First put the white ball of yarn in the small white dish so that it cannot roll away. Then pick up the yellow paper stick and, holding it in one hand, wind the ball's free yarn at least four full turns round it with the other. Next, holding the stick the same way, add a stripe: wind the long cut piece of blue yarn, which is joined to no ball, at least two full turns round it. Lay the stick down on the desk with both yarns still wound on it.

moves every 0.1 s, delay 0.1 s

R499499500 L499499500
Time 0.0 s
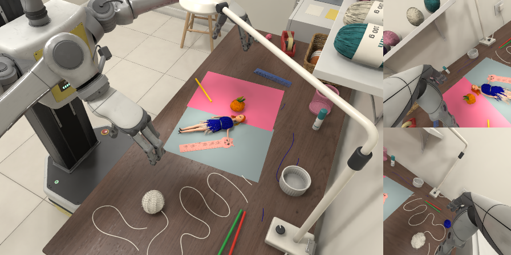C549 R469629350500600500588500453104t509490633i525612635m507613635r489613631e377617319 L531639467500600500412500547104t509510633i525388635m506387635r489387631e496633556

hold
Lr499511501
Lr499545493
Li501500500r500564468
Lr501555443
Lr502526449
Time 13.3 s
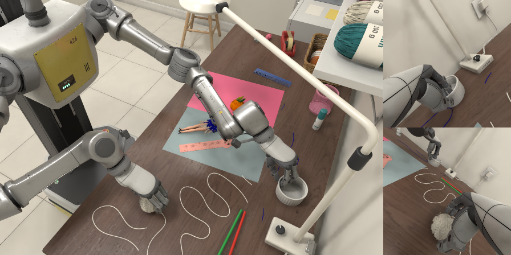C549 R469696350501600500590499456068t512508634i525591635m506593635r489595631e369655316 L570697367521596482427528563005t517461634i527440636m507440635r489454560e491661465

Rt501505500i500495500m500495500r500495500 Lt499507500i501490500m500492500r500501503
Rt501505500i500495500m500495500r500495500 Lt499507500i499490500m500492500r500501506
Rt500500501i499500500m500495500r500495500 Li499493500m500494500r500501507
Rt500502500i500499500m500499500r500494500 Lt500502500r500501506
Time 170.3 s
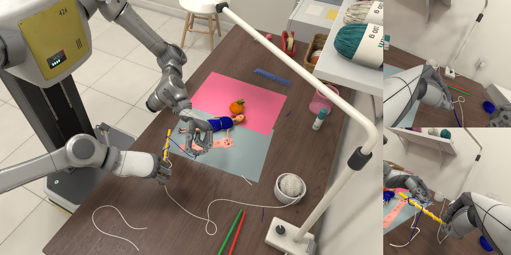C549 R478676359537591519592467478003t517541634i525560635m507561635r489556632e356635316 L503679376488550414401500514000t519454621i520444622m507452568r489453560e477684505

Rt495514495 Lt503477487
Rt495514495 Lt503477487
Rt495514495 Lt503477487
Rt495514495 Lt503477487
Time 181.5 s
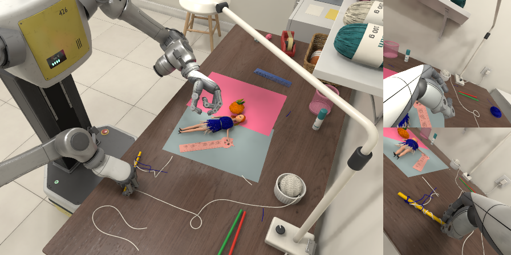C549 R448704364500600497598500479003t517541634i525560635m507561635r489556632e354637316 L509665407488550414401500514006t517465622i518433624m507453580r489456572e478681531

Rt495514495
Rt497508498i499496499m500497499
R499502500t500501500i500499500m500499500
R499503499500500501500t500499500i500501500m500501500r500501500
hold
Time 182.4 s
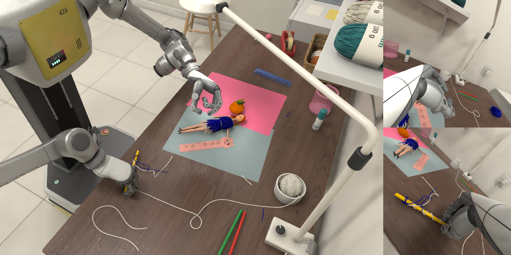C549 R448704364499600497598501479006t517540634i525561635m507563635r489558632e355636316 L509665407488550414401500514006t517465622i518433624m507453580r489456572e478681531

R499495500t498487500i500514500m499509500r500514500
R499490501t498489500i499512500r500510500
R499486501t499497500i500503500m500502500r500507500
R500483501t500501500i500498500
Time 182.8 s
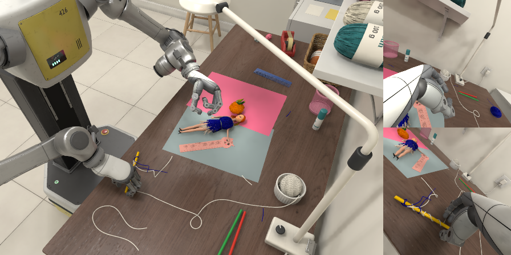C549 R448703364499600497598501479029t515528634i525574635m506572635r489570631e355635316 L509665406488550414401500514006t517465622i518433624m507453580r489456572e478682531

R501478497t500503500m500499500
R504473489
R506469483i500499501
R507468480
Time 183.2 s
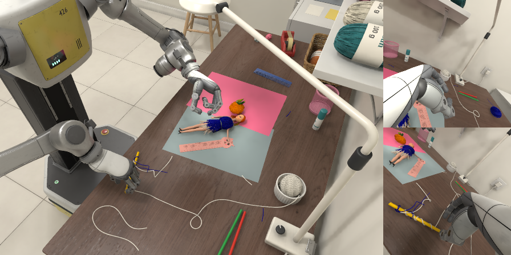C549 R449692360499600497598501479027t515529634i525572635m506571635r489572631e354628315 L509665407488550414401500514006t517465622i518433624m507453580r489456572e478681531

R507469481
R506471483
R505475485e497477499
R504481489
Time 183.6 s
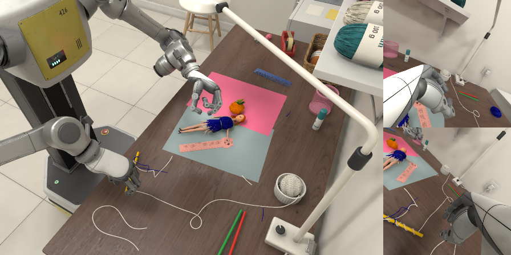C549 R452680352499600497598501479026t515529634i525572636m506571635r489572631e352617314 L509665407488550414401500514006t517465622i518433624m507453580r489456572e478681531

R502488494
R501494498
R500498500
hold
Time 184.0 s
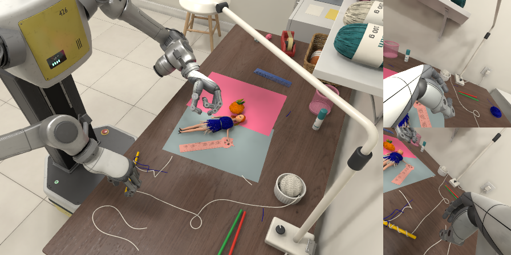C549 R453676349499600497598501479026t515529634i525572636m506571635r489572631e351612314 L509665407488550414401500514006t517465622i518433624m507453580r489456572e478682531

hold
hold
hold
hold
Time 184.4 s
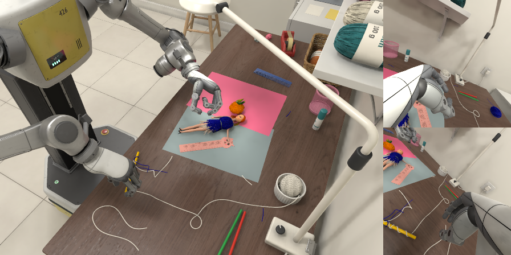C549 R453676349499600497598501479026t515529634i525572636m506571635r489572631e351612314 L509665407488550414401500514006t517465622i518433624m507453580r489456572e478682531

hold
hold
hold
hold
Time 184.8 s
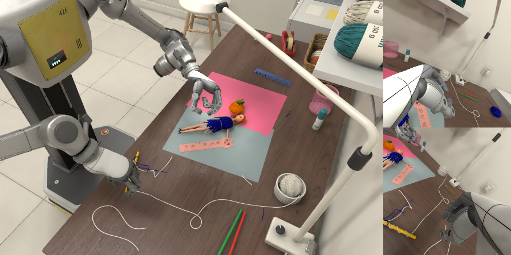C549 R453676349499600497598501479026t515529634i525572636m506571635r489572631e351612314 L509665407488550414401500514006t517465622i518433624m507453580r489456572e478682531

done
